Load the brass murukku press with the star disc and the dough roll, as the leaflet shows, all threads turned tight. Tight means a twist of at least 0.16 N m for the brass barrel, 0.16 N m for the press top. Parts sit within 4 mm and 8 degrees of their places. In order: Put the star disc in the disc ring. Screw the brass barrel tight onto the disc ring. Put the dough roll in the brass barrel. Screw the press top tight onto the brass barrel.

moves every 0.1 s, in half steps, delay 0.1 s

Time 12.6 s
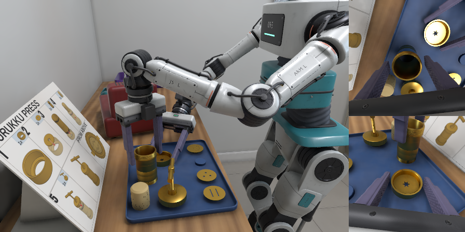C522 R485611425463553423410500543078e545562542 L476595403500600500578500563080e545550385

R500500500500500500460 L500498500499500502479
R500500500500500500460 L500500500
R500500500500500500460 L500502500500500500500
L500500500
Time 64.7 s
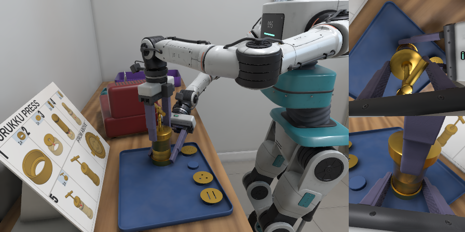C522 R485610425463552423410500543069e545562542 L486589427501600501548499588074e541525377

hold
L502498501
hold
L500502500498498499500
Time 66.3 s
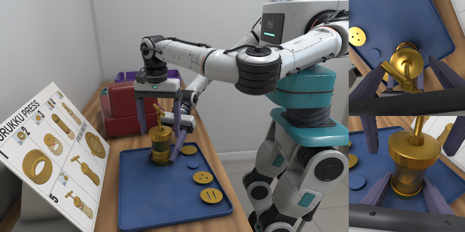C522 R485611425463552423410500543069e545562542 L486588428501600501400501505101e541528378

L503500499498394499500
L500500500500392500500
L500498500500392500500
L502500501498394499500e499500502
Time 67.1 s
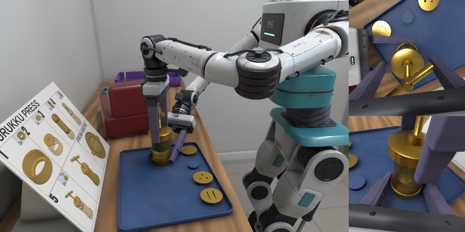C522 R485611425463552423410500543069e545562542 L486588428501600501501501400101e541532379

L503498499500394500500
L500498500499392502500e503508499
L500498500498392499500
L502500501498396499500
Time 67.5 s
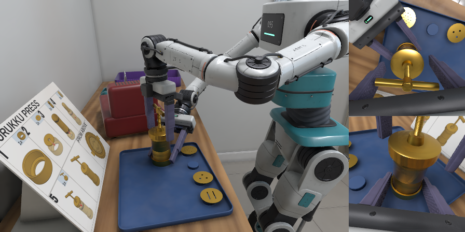C522 R485611425463552423410500543069e545562542 L486588428501600501580500440101e542534379

L502500501500430500500
L502498501500472500500
hold
L500500500500500500469
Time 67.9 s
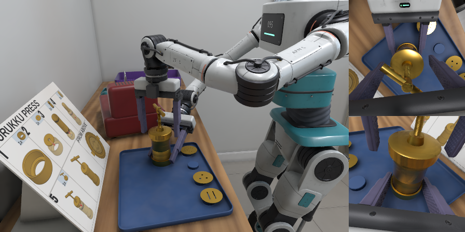C522 R485611425463552423410500543069e545562542 L486588428501600501595499468101e542535380

hold
hold
L502498501
hold
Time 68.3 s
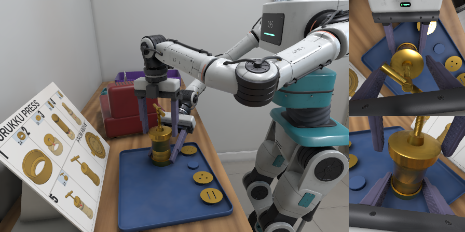C522 R485611425463552423410500543069e545562542 L486588427501600501595499468073e542535380

hold
L502498501500504500500
L502498501500538500494
L502498501502580501500e499486494
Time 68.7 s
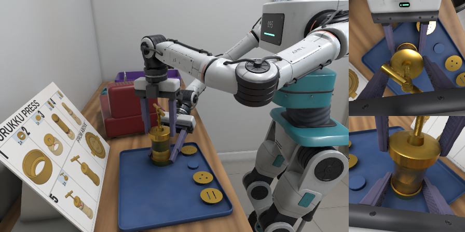C522 R485611425463552423410500543069e545562542 L486588427501600500590499457074e542535380

L500498500502602501500
L500498500502606501500
L500498500502606501500
L502498501502606501500
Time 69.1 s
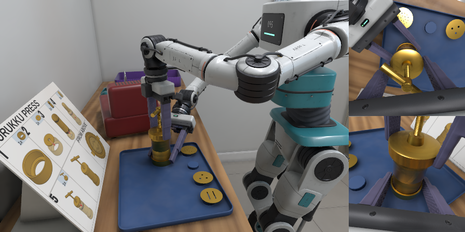C522 R485611425463553423410500543069e545562542 L486588427501600501524501403074e542533379

L502498501502608501500
L502498501502608501500e498486496
L501498503502608501500
L501498503502606501500
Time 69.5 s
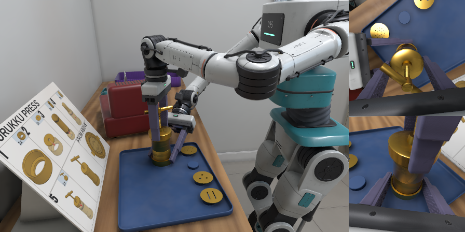C522 R485611425463552423410501543069e545562542 L486588427501600501454501411074e542530378

L501498503500606500500
L502498501500608500500
L502498501502608501500e499490497
L502500501503608499500
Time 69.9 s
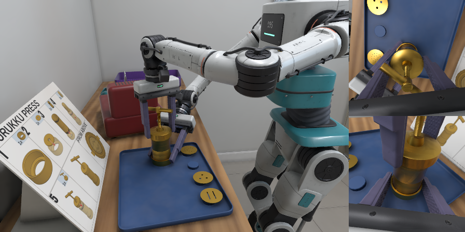C522 R485611425464552423410501543069e545562542 L486588427501600501402501482074e541529378

L502498501501608498500
L502498501500606500500
L502498501502606501500e499490497
L502498501502608501500
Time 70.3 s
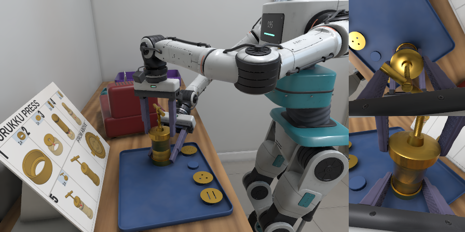C522 R485611425464552423410501543069e545562542 L486588427501600500414501551074e541527378

L502498501500608500500
L502498501500608500500
L502498501500606500500
L502498501500606500500e497488501
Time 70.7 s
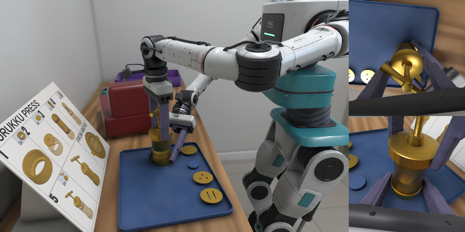C522 R485611425463552423410501543069e545562542 L486588427501600500478500598074e541527377

L502498501500608500500
L502498501500604500527
L501498498500570500500
L501498498500528500500
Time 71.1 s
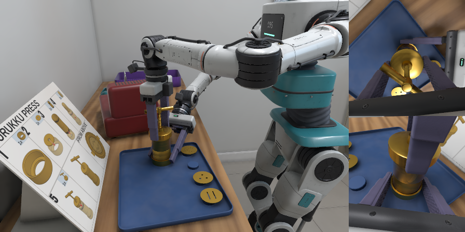C522 R485611425463552423410500543069e545562542 L486588428501600500546500589074e541525377

hold
hold
hold
L500500500500496500500
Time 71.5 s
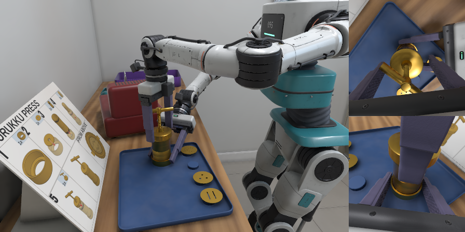C522 R485611425463552423410500543069e545562542 L486588427501600500548499588101e541525377

L502500501500464500500
L502500501498420499500
L502500501498396499500e498500503
L502500501500392500500
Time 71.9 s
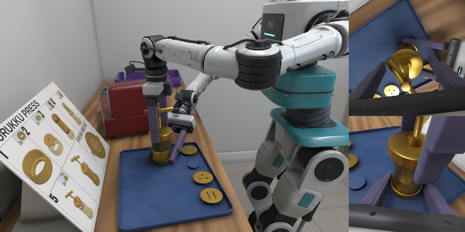C522 R485611425463552423410500543069e545562542 L486589428501600500500500600101e541526378

L500498500500392500500
L501498498498392499500
L502500501498392499500
L502500501498390499500
